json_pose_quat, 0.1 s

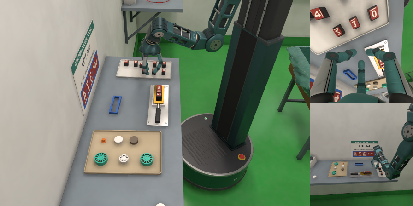R 415 -118 77, 9 13 -99, -8 99 12, 30, tips 0 -23 152, 20 12 153, -20 12 152. Base. Camera 886 803 857, -34 -63 -70, -88 48 0
{"arm": {"position": [0.415, -0.118, 0.077], "rotation": [0.045, -0.038, 0.996, 0.062], "gripper": 0.030, "thumb": [0.000, -0.023, 0.152], "index": [0.020, 0.012, 0.153], "middle": [-0.020, 0.012, 0.152]}, "base": [0.000, 0.000, 0.000]}

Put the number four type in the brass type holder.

{"arm": {"position": [0.405, -0.167, 0.073], "rotation": [0.020, 0.035, 0.999, 0.035], "thumb": [0.000, -0.023, 0.153], "middle": [-0.020, 0.011, 0.152]}}
